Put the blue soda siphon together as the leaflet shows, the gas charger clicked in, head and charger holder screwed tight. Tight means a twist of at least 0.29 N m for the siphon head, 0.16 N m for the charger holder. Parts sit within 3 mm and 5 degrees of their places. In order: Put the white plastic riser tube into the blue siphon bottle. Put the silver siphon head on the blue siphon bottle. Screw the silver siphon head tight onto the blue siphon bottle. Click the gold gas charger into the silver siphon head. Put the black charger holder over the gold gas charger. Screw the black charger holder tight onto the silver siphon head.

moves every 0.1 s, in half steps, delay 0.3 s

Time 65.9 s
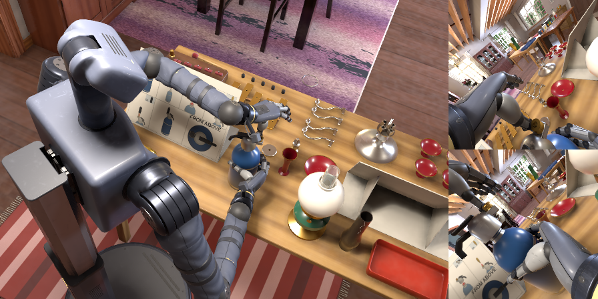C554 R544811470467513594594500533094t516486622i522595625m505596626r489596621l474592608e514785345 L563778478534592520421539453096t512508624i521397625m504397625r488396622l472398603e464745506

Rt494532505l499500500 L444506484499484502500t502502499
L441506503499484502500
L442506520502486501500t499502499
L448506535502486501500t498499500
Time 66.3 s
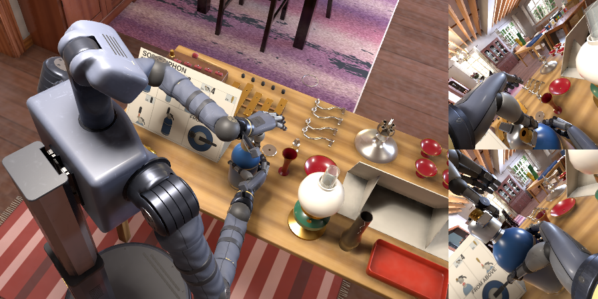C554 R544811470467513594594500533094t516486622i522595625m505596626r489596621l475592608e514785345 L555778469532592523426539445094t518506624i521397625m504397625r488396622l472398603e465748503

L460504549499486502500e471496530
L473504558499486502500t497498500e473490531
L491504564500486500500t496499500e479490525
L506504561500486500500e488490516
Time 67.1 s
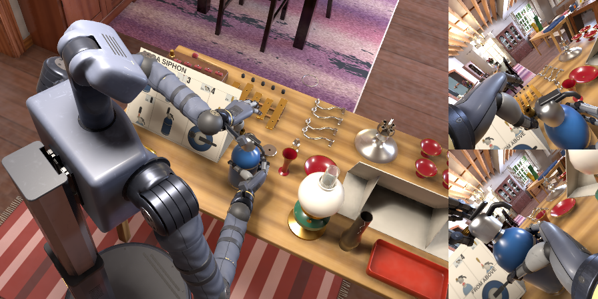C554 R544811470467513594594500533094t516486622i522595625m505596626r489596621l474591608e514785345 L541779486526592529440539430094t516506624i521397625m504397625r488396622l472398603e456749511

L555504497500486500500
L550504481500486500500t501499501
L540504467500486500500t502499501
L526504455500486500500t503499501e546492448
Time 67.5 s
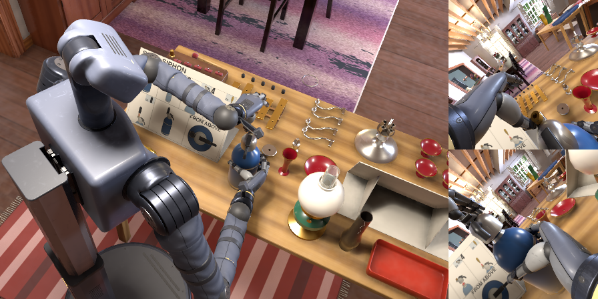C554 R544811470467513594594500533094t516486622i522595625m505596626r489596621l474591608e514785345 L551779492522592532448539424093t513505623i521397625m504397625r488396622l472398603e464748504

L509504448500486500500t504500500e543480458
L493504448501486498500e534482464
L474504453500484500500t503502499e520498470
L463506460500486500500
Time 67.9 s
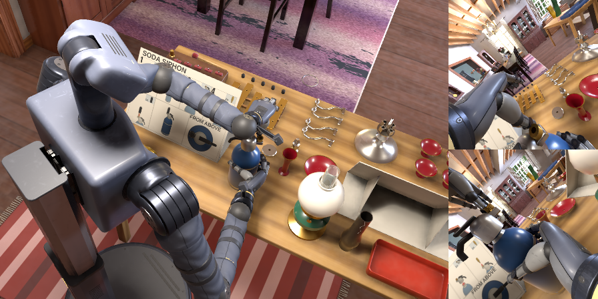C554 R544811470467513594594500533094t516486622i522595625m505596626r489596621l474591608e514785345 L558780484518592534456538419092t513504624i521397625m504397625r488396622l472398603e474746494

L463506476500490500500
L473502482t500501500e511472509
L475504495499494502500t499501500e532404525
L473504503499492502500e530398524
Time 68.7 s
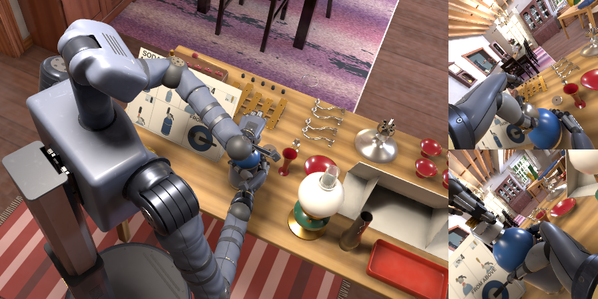C554 R544811470467513594594500533094t516486622i522595625m505596626r489596621l474591608e514785345 L546780472514592537470539413092t518504624i521397625m504397625r488396622l472398603e481732493

L505460507476494509500
L502482504475482507500t498501500e501480505
Rt493531505l501500500 L500502500476474505500t499504500e507482495
L501506498479472504500t500505500e510484490
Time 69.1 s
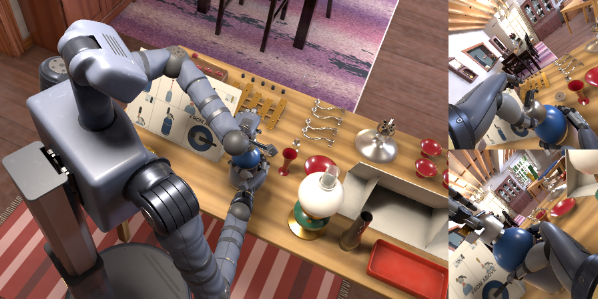C554 R544811470467513594594500533094t516486622i522595625m505596626r489596621l474591608e514785345 L544774473509596527472528408093t515505624i521397625m504397625r488396622l472398603e480727497

L501508498479472504500e507488492
L500506500477470503500t501501500e505488496
Rl500501500 L499508502480474502500
L499506502485482503500e504496498
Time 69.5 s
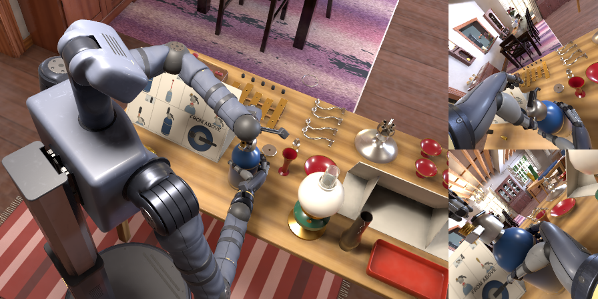C554 R544811470467513594594500533094t516486622i522595625m505596626r489596621l475592608e514785345 L543774472502599512491512401096t514510624i521397625m504397625r488396622l472398603e481725495

L500506500489488503500
hold
hold
hold
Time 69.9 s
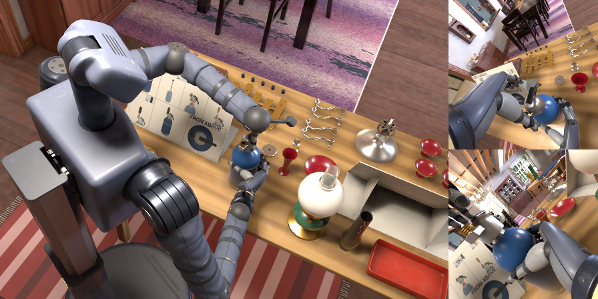C554 R544811470467513594594500533094t516486622i522595625m505596626r489596621l475592608e514785345 L543775471500600501506501400096t515510624i521397625m504397625r488396622l472398603e482725495

L501514503500488500500t500492500i500510500m500509500r500509500l500506503e507492492
L502526504501474498500t500488500i500514500m500513500r500512500l500509504e513492482
L503532502503468499500t500488500i500512500m500513500r500512500l500509504e514496476
L502532504502468501500t500489500i500512500m500512500r500512500l500507503e511500476
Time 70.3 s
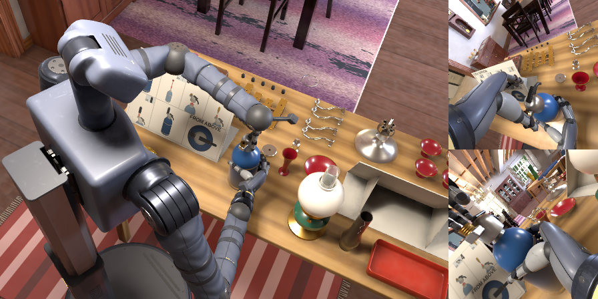C554 R544811470467513594594500533094t516486622i522595625m505596626r489596621l475592608e514785345 L543775471500600499508499400096t515509624i521397625m504397625r488396622l472398603e482724494

L501534503500468500500t500487500i500513500m500512500r500512500l500511502e511506476
L501536503500470500500t500487500i500512500m500512500r500512500l501516501e509508477
Rt494531505l499500500 L502532501500480500500t500489500i500512500m500512500r500512500
L503526502t500490500i500505500m500511500r500512500l500511500
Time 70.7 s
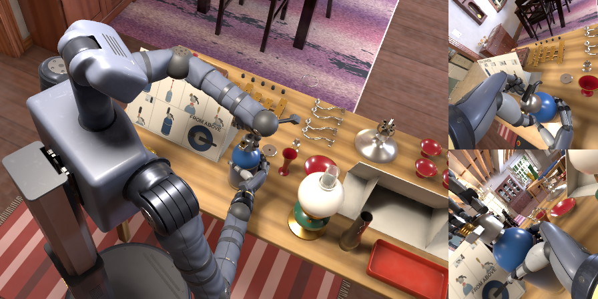C554 R544811470467513594594500533094t516486622i522595625m505596626r489596621l475592608e514785345 L543781471500600501531501405065t515494624i521415625m504413625r488412622l472408608e485726489

L501518503t500502500i499500500m500499500r500505500l500504500
Lt501489498i499505499m500501499r500503500
Lt501476495i499512498m501505499
Lt502466491i500518496m501509498
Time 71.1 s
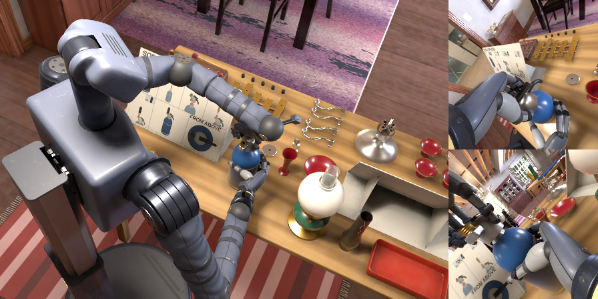C554 R544811470467513594594500533094t516486622i522595625m505596626r489596621l474591608e514785345 L543787471500600501543501410045t515485625i521424626m504424626r488427622l473425609e486728486

Lt502469492
L501504503t502467490i499521495m500512497r500503500l500503500
L501504503500502500500m500513497
L501504503500514500500l500503500
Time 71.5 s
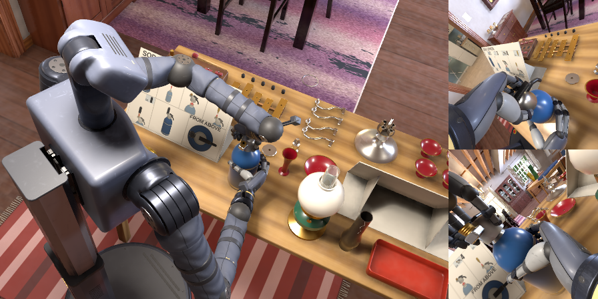C554 R544811470467513594594500533094t516486622i522595625m505596626r489596621l474591608e514785345 L543787471500600501542501409043t516482624i522424625m504423625r488429622l473426609e486728486

L501504503499530502500i499522495
L501504503497546501500
L499506502498558499500
L499506502500562500500e476492546
L501506503500562500500t500468491i499521495m501512497e471504546
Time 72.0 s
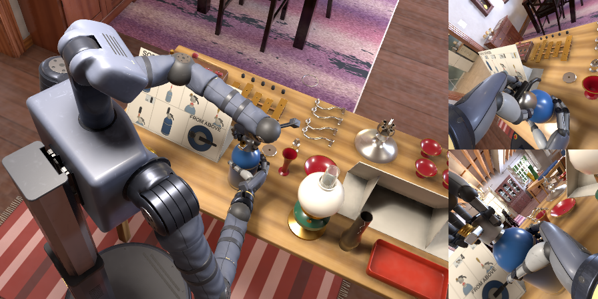C554 R544811470467513594594500533094t516486622i522595625m505596626r489596621l474591608e514785345 L543787471500600500523500403043t516482624i521424625m503424625r488431622l473429609e484727490

L501506503500562500500
L499506502500560500500t499469491
L499506502499556502500
L501506503499550502500t499470492i500520496m501511497e472494537
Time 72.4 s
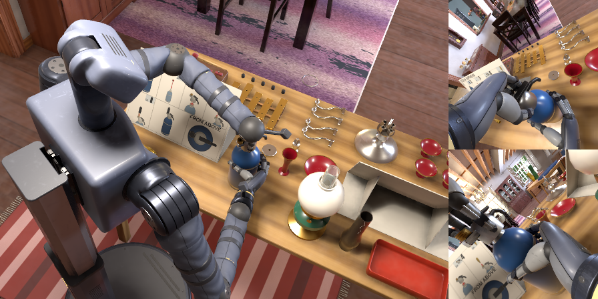C554 R544811470467513594594500533094t516486622i522595625m505596626r489596621l474591608e514785345 L543787471500600501476501403043t516482624i521424625m504424625r488431622l473429609e478727499

L501504503500542500500
L498504503498538499500
L500506504498534499500t500471492i499519496
L501506503500532500500
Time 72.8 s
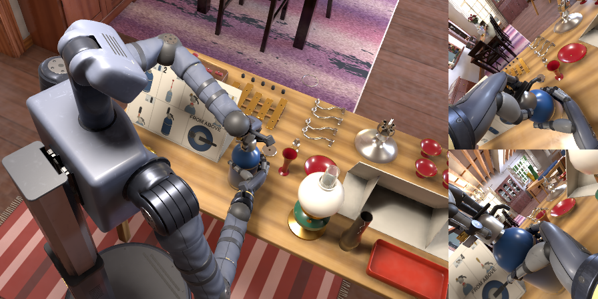C554 R544811470467513594594500533094t516486622i522595625m505596626r489596621l474591608e514785345 L543787471500600501442501419043t516482624i522425626m504424625r488431622l473429609e472725507

L501506503499532502500
L501506503499534502500
L501506503500534500500e481484521
L501506503500530500500t495470492
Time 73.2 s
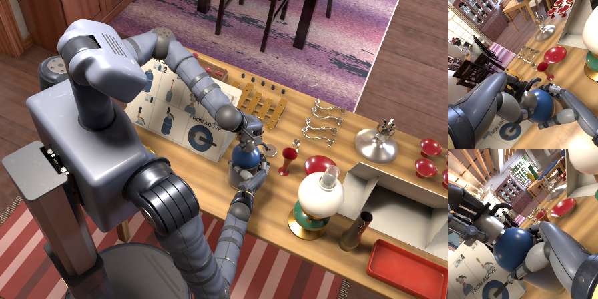C554 R544811470468513594594500533094t516486622i522595625m505596626r489596621l474591608e514785345 L543787471500600501423501436043t518482624i522424626m504424625r488431622l473429609e468724512

L502506501497520501500
Lt491470491i500520495
L502506501500504500500t490471491
Lt489471492
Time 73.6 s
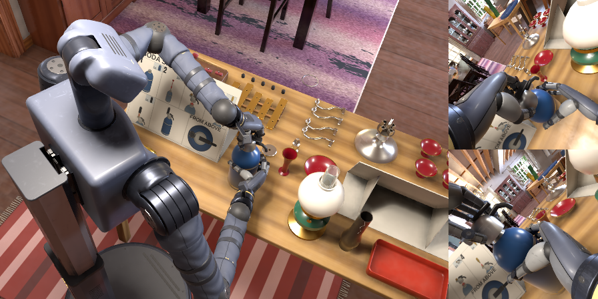C554 R544811470468513594595500533094t516486622i522595625m505596626r489596621l474591608e514785345 L542787471500600501413501451042t522482624i521424626m503425625r488431622l473429609e464722515

hold
Lt488470491
L502506501499514502500
L502506501499526502500t487471491
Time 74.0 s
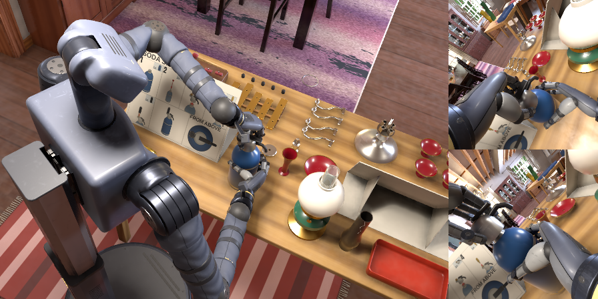C554 R544811470468513594595500532094t516486622i522595625m505596626r489596621l474591608e513785345 L542787471500600501412501452042t521482624i521424625m503425625r488431622l473429609e464722515

L500506500500532500500
L499504502500536500500e480484519
L501504503498538499500t485471491
Rt496530505m499491499r499495501l498498501 L501504503498536499500
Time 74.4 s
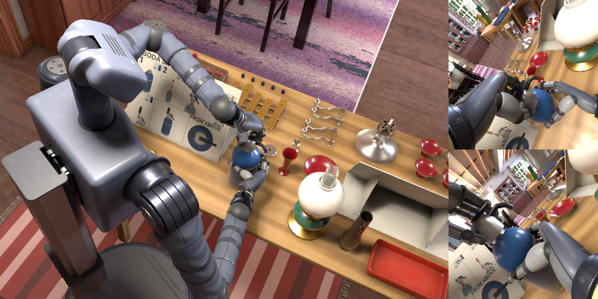C554 R544811470468513594595500532094t516486622i522595625m505596626r489596621l474591608e513785345 L543787471500600501408500462042t521481624i521424625m503425625r488431622l473429609e462722517

L500504500500524500500t484470490m503511497
Rt498530505 L501504503500510500500m503513497r500505499
L503504499t489471491i499516497
Rt501527504i498479500m499492500r500497500
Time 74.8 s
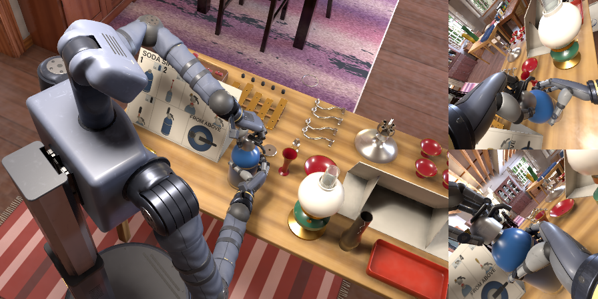C554 R544811470469513594595499531089t512490623i522594625m505594625r488593622l473590609e513785345 L542787471500600501401500484042t516481624i522427625m502423625r487430622l473429609e459720519

Rt501525504i498480500
Lt492471491i499513497
Rt502526504 Lt495485497i500506499m501507499r501503499
Lt500499500i500499500m500500501r500499500
Lt500501500i500498500m500498500r500498500l500498500
Rt503527504i498479500r500497500 Lt500502500i500497500m500497500r500497500l500497500
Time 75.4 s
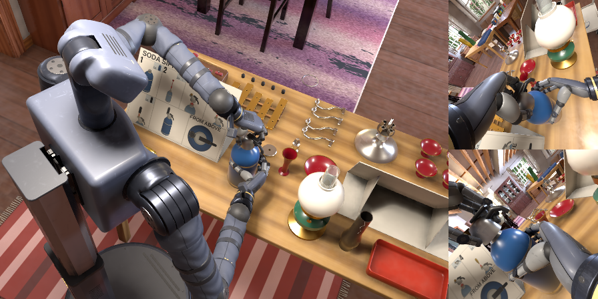C554 R544811470469513594595499532089t514490624i522594625m505594625r488593622l472589609e513785345 L542787471500600501401501485043t514483624i522427625m505422626r485430622l473429609e459720519

Lt499503500i500497500m500496499r500496500l500495500
Lt500508500i500492500m500493500r501493500l500488500
Lt500515499i499484500m500486499r502485500l500484500
Lt501512500i499485500m500489500r502485500l500485499
Rt504527504i497479500m498492500r499496500 Lm500494500r501487499
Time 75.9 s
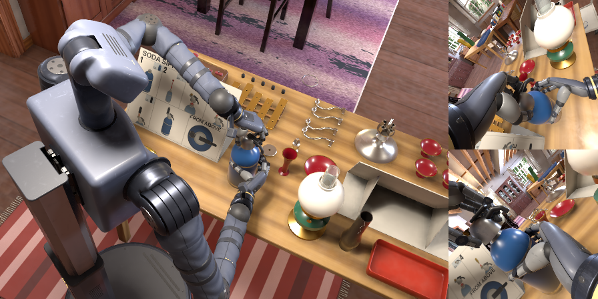C554 R544811470468513594595498532089t514490624i522594625m505594625r488593622l472589609e514785345 L543787471500600501401500486051t514487624i522423625m504418626r485425622l473423609e459720519

Ll500496498
hold
hold
L500502504
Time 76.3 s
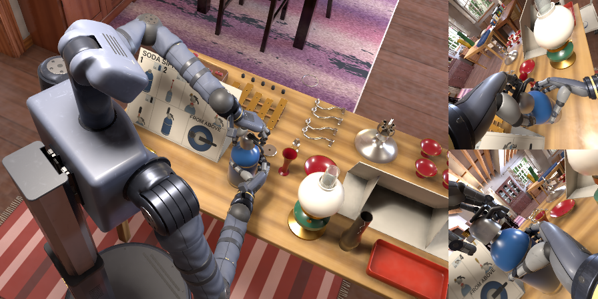C554 R544811470468513594595498532089t514490624i522594625m504594625r488593622l472589609e514785345 L543787471500600501401500486076t515499624i521409625m504407626r487409621l473408608e459720519

L500500504
L500492507e497478505
L499482509
Rt505527504m500492500 L489468519500496500500
L473454535502488501500
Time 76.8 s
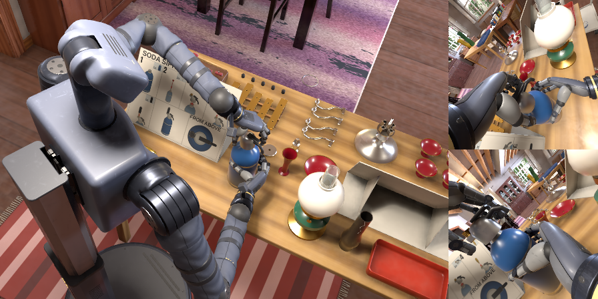C554 R544811470468513594595498532089t514490624i521594625m504594625r488592622l472589609e514785345 L542787471500600500401500486076t515499624i521409625m504408626r487408621l473410609e459719520

L457464551503480502500t500499500
L443498562503476502500e447484532
L443522559503478502500e450496527
L455526546503484502500
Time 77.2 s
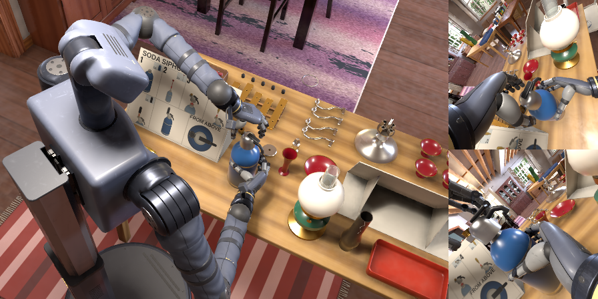C554 R544811470468513594595498532089t515490624i521594625m504594625r488592622l472589609e514785345 L537778478500600502402500478076t515499624i521409625m504408626r487408621l473410609e453713524

L473522526502490501500
L490512510
hold
hold
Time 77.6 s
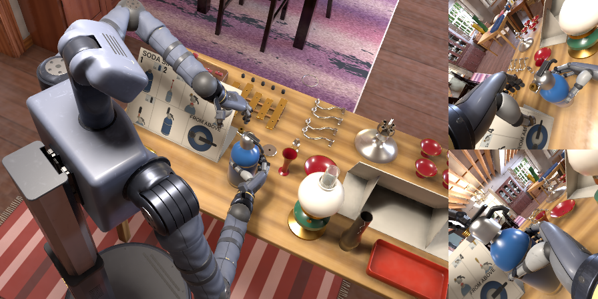C554 R544811470468513594595498532089t515490624i521594625m504594625r488592622l472589609e514785345 L527782487499600504406500466075t515498624i521409625m504408626r487408621l473410609e444715528

hold
hold
Lt500502500i500497500r500501500
Lt500506500i501493500m500496500r500516497l500502501
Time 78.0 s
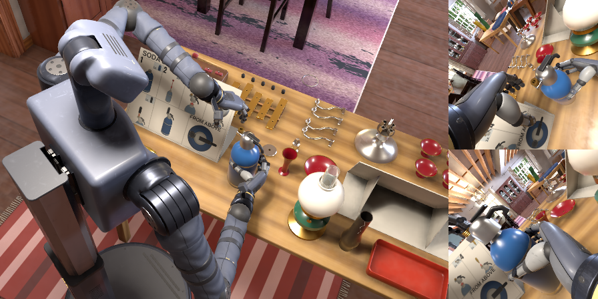C554 R544811470468513594595498532089t515490624i521594625m504594625r488592622l472589609e514785345 L526782487499600504406500465075t515498624i521408625m504408626r487408621l473410609e444715528

Lt500510500i502489500m501491500r501543480l503531498
Lt501511499i502489499m502488500r502547460l506551478
Lt501508499m502490500r503533450l505544456
Lm501494499l502519454
Ll500502474
Lr500500496
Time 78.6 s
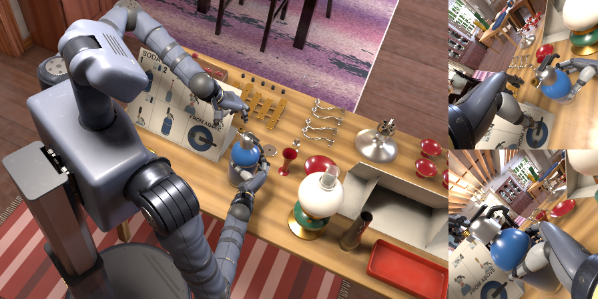C554 R544811470468513594595498533089t515490624i521594625m504594625r488592622l472589609e514785345 L526782487499600504406500465096t515510624i523395625m506396626r489458583l479460588e444715528

R501504503500500500500 Lr500500498l501500498
Lr500500499l501500498
R499504502
Ll500500498
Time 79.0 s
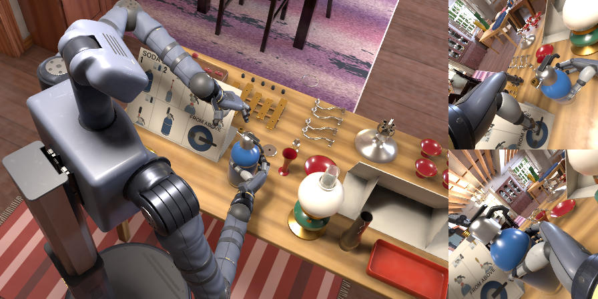C554 R544811470468513594595497532089t515490624i521594625m504593625r487592622l472589609e514785345 L526782487499600504406500465096t516512623i523395624m506394625r490460567l478462562e444715528

Rt504523504i498483500m500494500r501497500 L499504502t499494501i500502501m500503500
Rt502510502i499493500m500497500r500499500 L483512506500494500500t499485501i500511501m500512500
Rt500499500i500501500m500501500r500501500 L462524513503488499500t500485501i500511501m500513500
Rt500498499i500502500m500502500r500502500l500502499 L441538519504484500500t500488500i500511500m500513500
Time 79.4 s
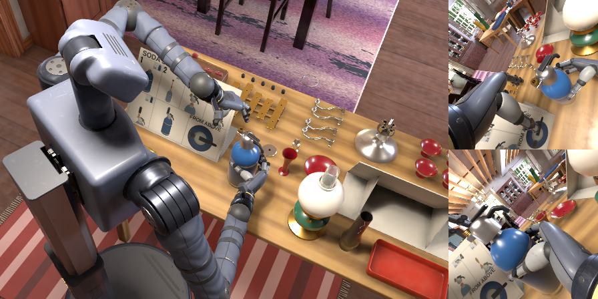C554 R544811470468513594595497532089t515489623i521594625m504593625r487592622l472589609e514785345 L526782487499600504406500465096t515509624i523396625m506395625r490460566l478461560e444715528

Rt500496498i500503500m500503500r500503500l500503499 L423550522503482502500t500488500i500510499m500512500
Rt500496498i500504500m500504500r500504500l500505498 L415558520503480502500t500486500i500511500m500512500e451524513
Rt500492496i500513498m500514499r500510500l500510496 L414558517503480502500t500492500i500511500m500512500e450526510
Rt500496497r500512499l499514493 L415558516503480502500t500495500i500512500m500511500e448528509
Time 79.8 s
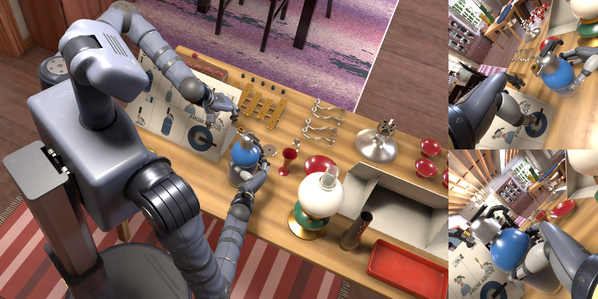C554 R544811470468513594595497532094t515487622i521596625m504596625r487594622l473589609e514785345 L514789491498600506411501455068t515494624i523410626m506410625r490460566l478461560e436720530

Rt500499500r500511498l499512494 L414558513503480502500t500497500i500505500m500505500e448530507
R498504503499498502500t500504502i500501499r500507498 L414558513504482500500i500505500m500504500e448530502
R493508508497498505500l500503498 L412558512503482502500t500497500e447530500
R494506510497498505500l500503498 L412558512503480502500m500502500e450526499
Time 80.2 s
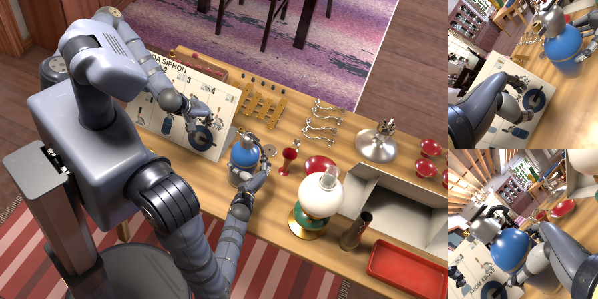C554 R544811470468513594595498532096t515481619i521609623m504609624r487606621l473601604e514785345 L495801494496600508419501442046t515484624i523423625m506424625r490460566l478461560e425727531

R496500511498498503500 L414558513503480502500t500499500
R497500510496498502500l499505497 L417560512503482502500t500496500i500503500m500502500
R499502506 L417562512503482502500t500499500i501500500m500500501
R498502503l499502498 L428570509502484501500m500499500e462526490
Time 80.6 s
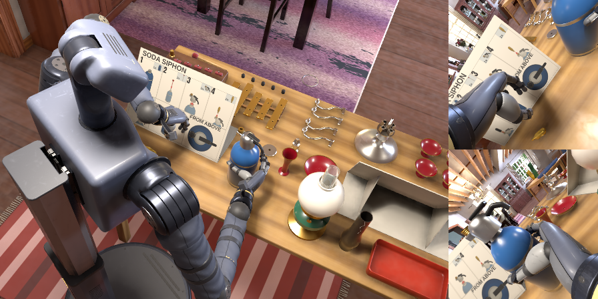C554 R543812472466514593594502534096t515485621i521609622m504609624r487610620l473604602e514785346 L474815496493599510429502430041t515481624i523426625m506426625r490460566l478461560e414734531

Rl499502499 L445578507502488501500i500499500m500499500e481528489
Rl500501499 L464566507502492501500e492524491
L479544504e489518491
Rl500501499 L492522502e488510493
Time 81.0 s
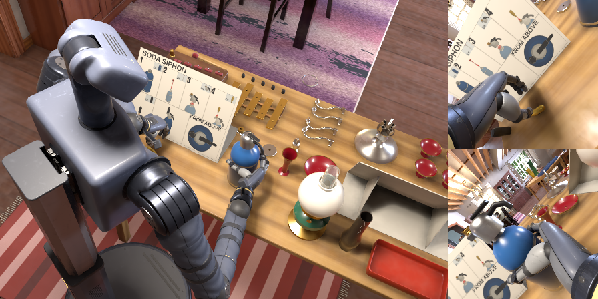C554 R542811472466515593594502535096t515485621i521609622m504609624r487610620l472606601e514785347 L460828497492599511436503423040t515480624i524426626m506425625r490460566l478461560e406741528

hold
Rl499501499
hold
hold
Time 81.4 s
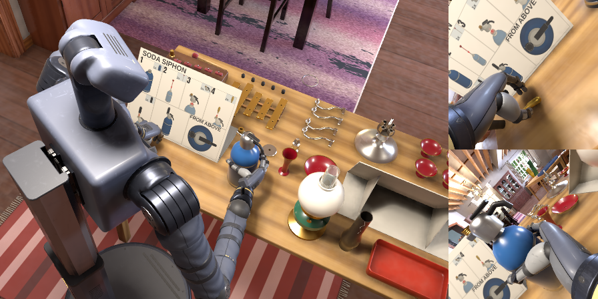C554 R542811472466515593594502534096t515485621i521609622m504609624r487610620l473604602e514785347 L457834498491599511437503422040t515480624i524426625m506425625r490460566l478461560e404744526

Rl500502499
Rl500502499
L500502500
Rl499504498
L500502500
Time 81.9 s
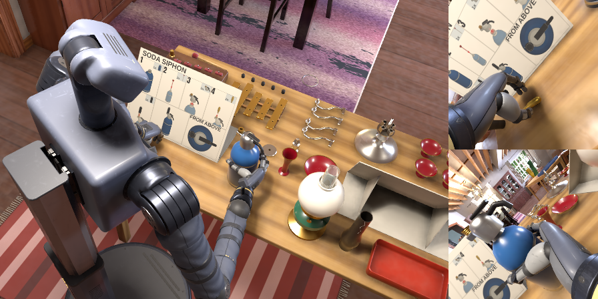C554 R542811472466515593594502534096t515485621i521609622m504609624r487610620l473605602e514785347 L457834498491599511437503422040t515480624i524426625m506425625r490460566l478461560e404744526

Rl499503498
Rl499501499
L500512500t500495500i500505500m500505500
L502534501
Rl500502499 L502548501501500498500t500495500i500505500m500505500
Rl500502499 L502542501t500495500i500506500m500505500
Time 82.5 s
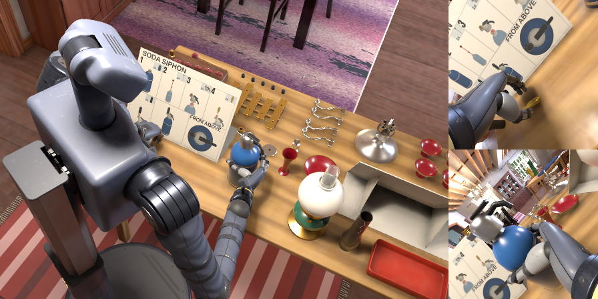C554 R542811472466515593594502534096t515485621i521609622m504609624r487610620l472605602e514785347 L457835498491599511437503422038t515480624i523427626m506426625r490460566l478461560e405745526

L502526501t500496500i500505500m500505500
Rl499503498 L500512500t500496500i500506500m500505500
Lt500495500i500506500m500505500
Lt500495500i500506500m500505500
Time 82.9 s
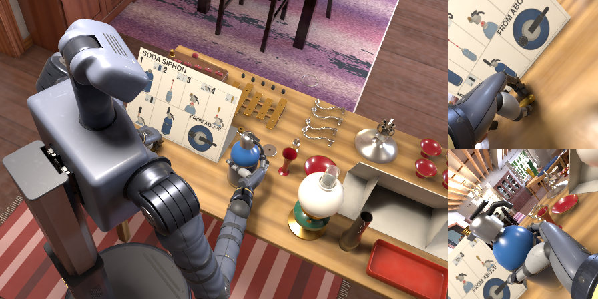C554 R542811472466515593594502534096t515485621i521609622m504609624r487610620l472606601e514785347 L458842498492599512438504422024t515473625i524434626m506433625r490460566l478461560e406749524

Rl500500499 Lt500495500i500506500m500505500
Lt500500499i500501500m500505500
Lt500498499i500503499m500501499
L500504500t500492498i499505498m500502499r500500499
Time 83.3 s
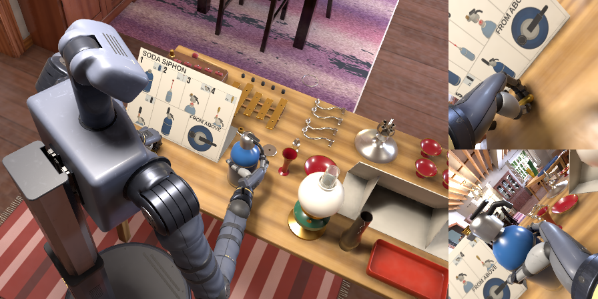C554 R542811472466515593594502534096t515485621i521609622m504609624r487610620l472607601e514785347 L458843498492599512437504422015t515470625i524440626m506439626r490460566l478461560e406749524

Rl500501499 Lt501486497i499507498m500503498r500500497l501499498
Lt502483495i499508497m500506497
Lr500500497l501499497
Rl499502499 Lr500500497
